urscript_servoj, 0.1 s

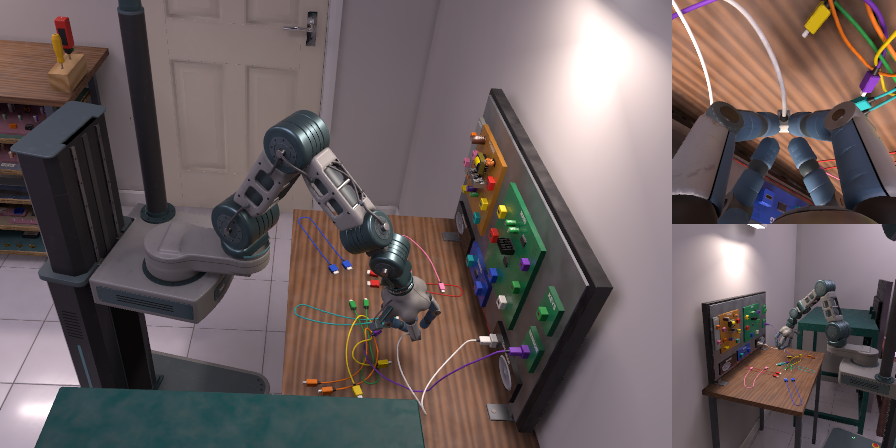R joints -6 27 20 119 -21 25 -114, 635 -20 99, 34 21 -92, -27 96 12, 17, tips 0 -17 156, 17 0 156, 0 19 157, -20 0 157. Torso joints 580. Base. Camera 527 -918 1068, -9 78 -62, 98 18 9
servoj([-0.1121, 0.4735, 0.3420, 2.0771, -0.3578, 0.4418, -1.9825])
rq_move(228)
set_thumb([0.000, -0.017, 0.156])
set_index([0.017, 0.000, 0.156])
set_middle([0.000, 0.019, 0.157])
set_ring([-0.020, 0.000, 0.157])
set_torso([0.580])
set_base([0.000, 0.000, 0.0000])

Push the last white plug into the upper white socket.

servoj([-0.2645, 0.4754, 0.3043, 2.1436, -0.0747, 0.2422, -1.8741])
rq_move(252)
set_thumb([0.000, 0.006, 0.142])
set_index([-0.019, 0.000, 0.129])
set_middle([0.000, 0.020, 0.157])
set_base([0.000, 0.000, 0.0002])
